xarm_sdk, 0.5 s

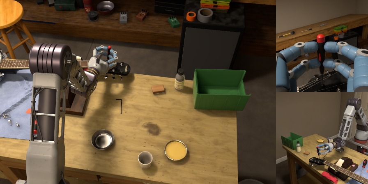R 982 1 177, 98 -20 -7, -21 -96 -18, 9, tips 19 -13 130, 18 12 130, -18 9 131, -18 -11 131. Base. Camera 4 -371 1194, 60 15 -79, 21 -98 -2
arm.set_servo_cartesian([981.6, 1.3, 177.0, -111.0, -78.8, -81.0])
arm.set_gripper_position(61)
arm.move_thumb(19.2, -13.3, 129.8)
arm.move_index(18.4, 11.7, 129.8)
arm.move_middle(-18.4, 8.6, 131.2)
arm.move_ring(-18.4, -10.7, 131.2)
base.move(0.0, 0.0, 0.0)

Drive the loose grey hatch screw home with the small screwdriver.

arm.set_servo_cartesian([980.2, 1.2, 175.3, -144.1, -79.1, -83.5])
arm.set_gripper_position(0)
arm.move_thumb(18.2, 2.9, 118.6)
arm.move_index(18.4, -15.4, 107.6)
arm.move_middle(-19.4, -13.3, 114.9)
arm.move_ring(-18.4, 14.4, 111.3)
base.move(0.0, 0.2, 0.0)
